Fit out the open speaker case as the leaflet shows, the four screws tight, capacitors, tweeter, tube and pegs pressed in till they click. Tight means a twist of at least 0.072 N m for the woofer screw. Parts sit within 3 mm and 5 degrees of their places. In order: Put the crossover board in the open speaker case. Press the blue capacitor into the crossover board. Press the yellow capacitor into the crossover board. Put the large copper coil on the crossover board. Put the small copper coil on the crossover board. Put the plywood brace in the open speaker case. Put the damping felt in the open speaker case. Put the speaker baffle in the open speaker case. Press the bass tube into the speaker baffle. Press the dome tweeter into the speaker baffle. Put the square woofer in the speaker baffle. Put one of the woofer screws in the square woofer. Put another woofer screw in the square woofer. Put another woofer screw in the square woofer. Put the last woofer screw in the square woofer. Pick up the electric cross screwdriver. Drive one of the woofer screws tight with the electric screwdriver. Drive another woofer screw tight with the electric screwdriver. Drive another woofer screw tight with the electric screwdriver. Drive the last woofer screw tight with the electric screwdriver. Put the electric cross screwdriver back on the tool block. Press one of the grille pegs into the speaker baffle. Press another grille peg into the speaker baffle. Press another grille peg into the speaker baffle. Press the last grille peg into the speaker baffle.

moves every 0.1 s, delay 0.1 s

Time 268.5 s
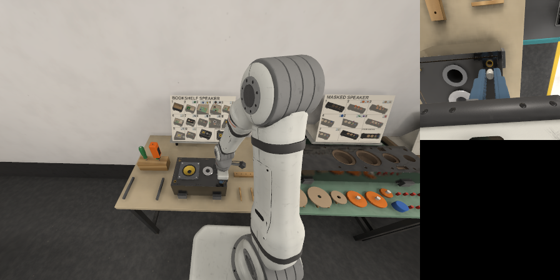C544 R516668343500600500496500400012e527525305 E502544

R503511500
R500506500
hold
hold
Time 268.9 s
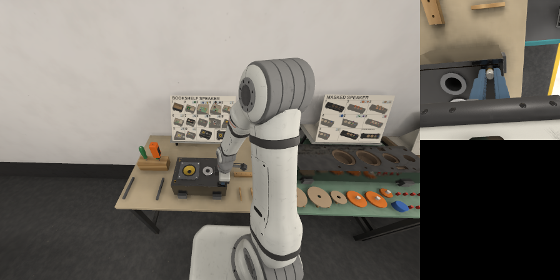C544 R517670343500600500496500400012e527526307 E502544

hold
R500505500
R500508500
R500509500
R500508500
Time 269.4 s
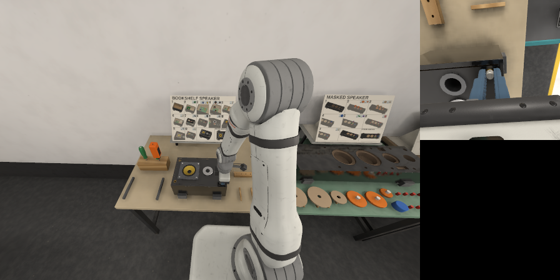C544 R517672343500600500496500400012e526527308 E502544

R500507500
R500506500
R500502500
R500498500
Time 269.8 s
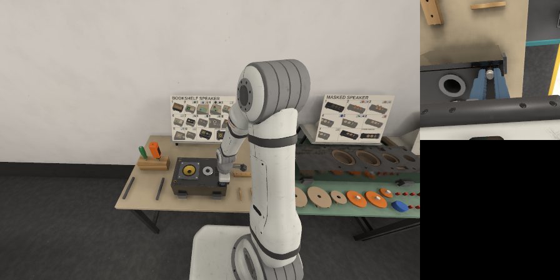C544 R517672343500600500496500400012e526527308 E502544

hold
R500498500
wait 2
R500500500
R500502500
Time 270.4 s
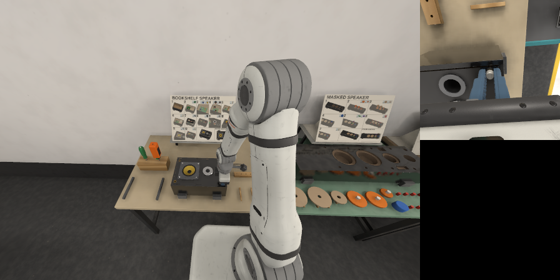C544 R517671343500600500496500400012e526527308 E502544

R500503500
hold
R500501500
R500500500500500500514
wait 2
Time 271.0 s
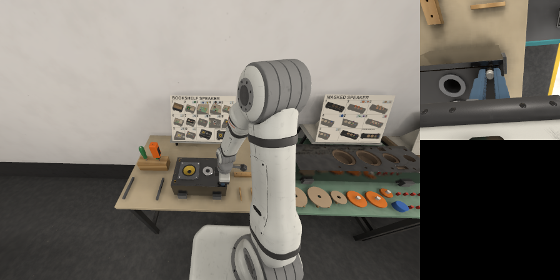C544 R517671343500600500496500400014e526527308 E502544

hold
hold
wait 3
R500490500
R501480500
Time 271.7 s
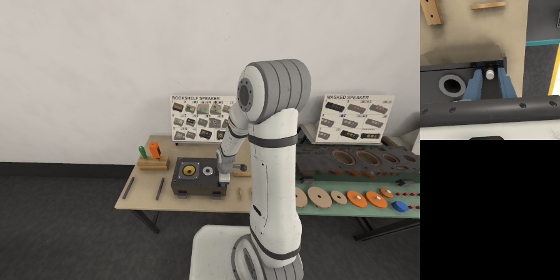C544 R517671343500600500496500400026e527526307 E502544

R506475502
R514479505
R528490512
R541500517
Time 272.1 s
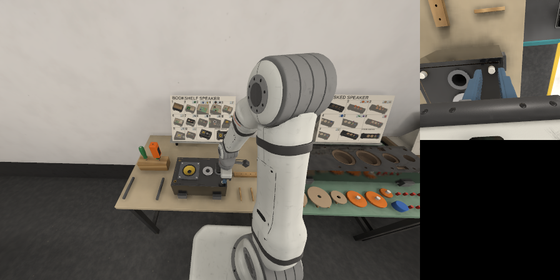C544 R521663345500600500496500400026e531522300 E502544

R549509520
R551513521
R551517520
R552518520
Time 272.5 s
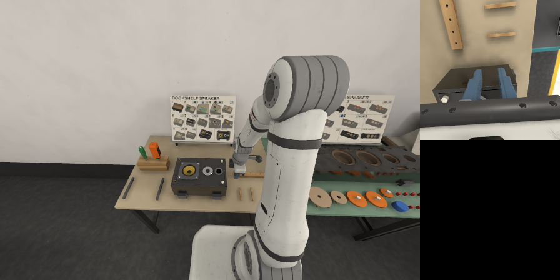C544 R540666352499600500496500400026e541526309 E502544

R552519521
R552519521
R551519521
R551519521
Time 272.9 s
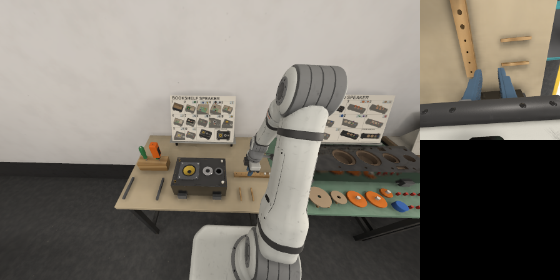C544 R560674360499600500496500400026e553533319 E502544

R551520521
R550521520
R545521518500500499500
R538521515
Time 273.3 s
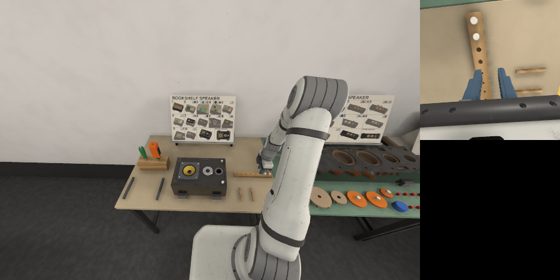C544 R580682369499600500496500400026e565543326 E502544

R525521510
R512519505
R503511502
hold
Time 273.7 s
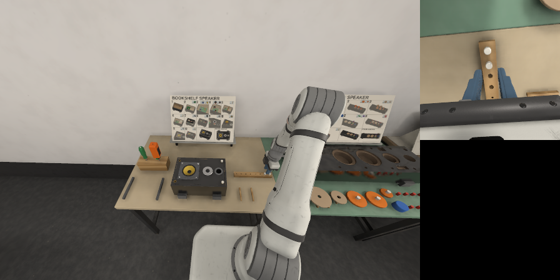C544 R589690372500600500496500400026e570549331 E502544

hold
hold
R500509500
R499517500
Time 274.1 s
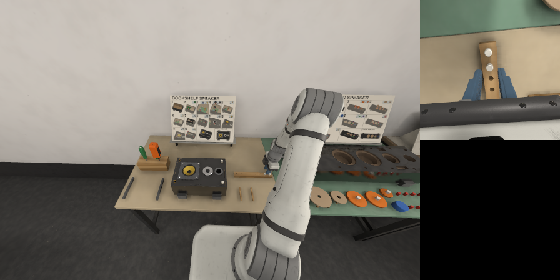C544 R589690372500600500496500400026e571550331 E502544

R499521500
R500516501
R500509500
hold
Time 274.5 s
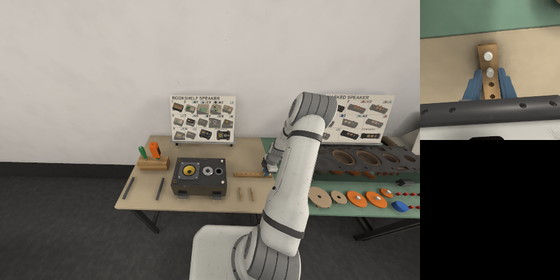C544 R589697372500600500496500400026e572555335 E502544

hold
R500500500500500500474
hold
hold
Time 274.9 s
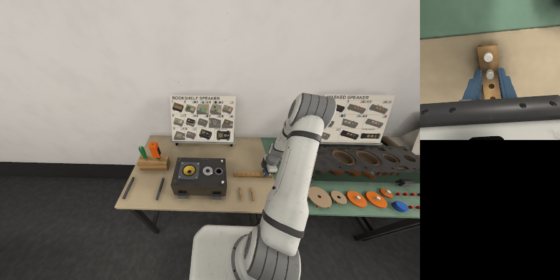C544 R589698372500600500496500400013e572555335 E502544

hold
hold
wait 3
R500490499
R498479500
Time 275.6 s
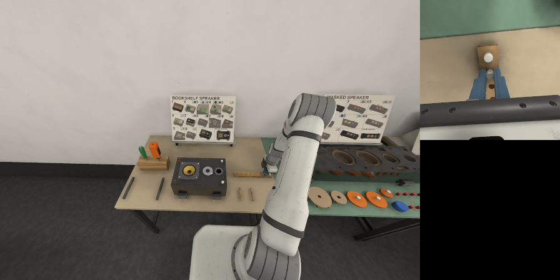C544 R589697372500600500496500400012e572554334 E502544

R491466502500502500500
R481461505500503500500
R468463509500503500500
R457470512500503500500
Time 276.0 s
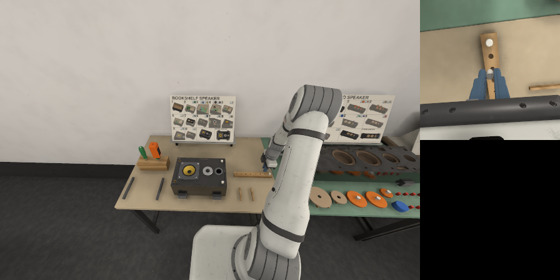C544 R582682374500600500493500400012e564544328 E502544

R449479514500503500500
R446484515500503501500
R445488516500502501500
R446489516500502501500
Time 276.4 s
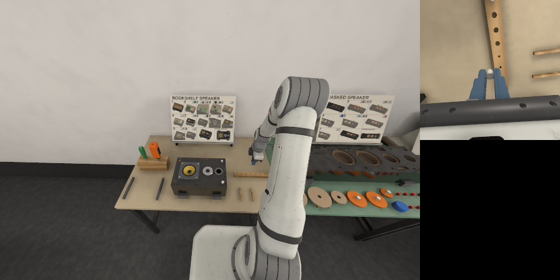C544 R561675380500600500489500401012e551540327 E502544

R445490515500502501500
R445490515500503501500
R444490513500503500500
R444491511500503500500
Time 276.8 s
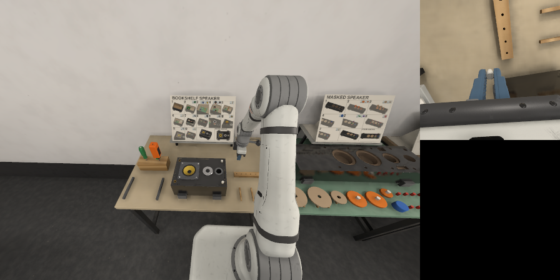C544 R539671386501600500485500401012e539539328 E502544

R444490509500503501500
R444490506500503501500
R443490503500502501500
R442490500500502501500
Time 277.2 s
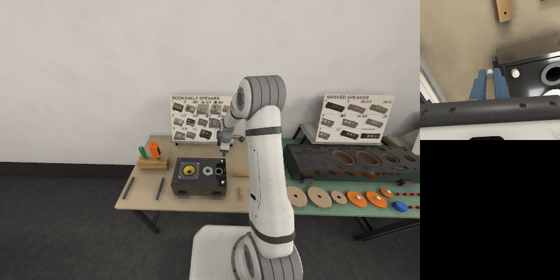C544 R516667389500600500481500402012e527540327 E502544

R443490498500503501500
R444490495500503500500
R444490493500502500500
R443490492500502501500
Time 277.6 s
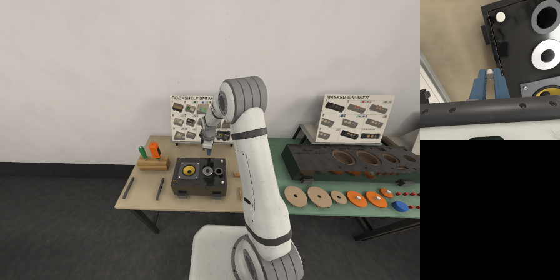C544 R494663387501600500478500402012e516540324 E502544

R443491492500503501500
R444492491
R444493491500502500500
R444495491500502501500
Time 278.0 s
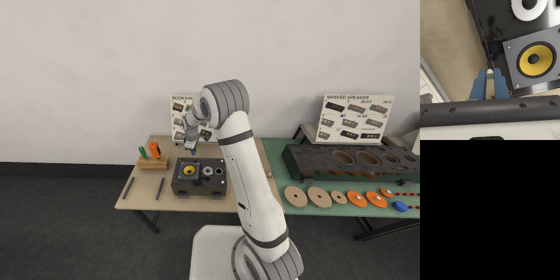C544 R471660384501600500475500403012e506541321 E502544

R448501492500503501500
R456508493500503501500
R472515496500503500500
R487518498
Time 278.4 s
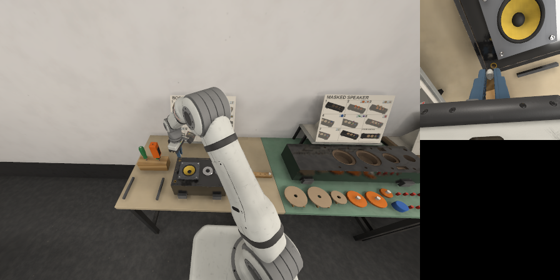C544 R453663381501600500471500404012e496546321 E502544

R497513499
hold
R500500500
hold
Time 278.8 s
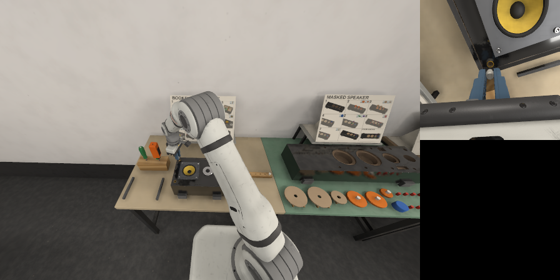C544 R452666381500600500470500404012e495548322 E502544

hold
hold
R503505498
R506510497
R506513497
